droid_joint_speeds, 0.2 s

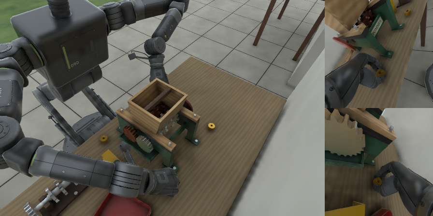R joints 101 32 -103 64 119 -49 -40, 653 -152 797, -1 -1 -100, 50 87 -1, 18, tips 15 29 124, 23 62 125, 5 64 125, -10 43 56, -22 42 51. L joints 115 63 -121 142 50 -47 54, 371 150 796, 0 -1 -100, -77 64 -1, 18, tips 15 -31 124, 23 -65 125, 5 -63 125, -10 -43 56, -22 -42 50. Torso joints 176. Base. Camera 781 -344 1455, -39 53 -76, 78 62 3

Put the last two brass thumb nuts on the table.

[0.00, 0.00, 0.00, -0.01, 0.00, 0.00, 0.00, 0.97, -0.005, -0.020, 0.007, 0.001, 0.009, 0.003, 0.000, 0.015, 0.007, 0.000, 0.000, 0.000, 0.000, 0.000, 0.000, 0.01, -0.01, 0.01, 0.00, 0.01, -0.01, 0.00, 0.97, -0.003, 0.025, 0.013, 0.002, -0.010, 0.002, 0.000, -0.008, 0.002, 0.000, 0.000, 0.000, 0.000, 0.000, 0.000, 0.000, 0.000, 0.000, 0.00]
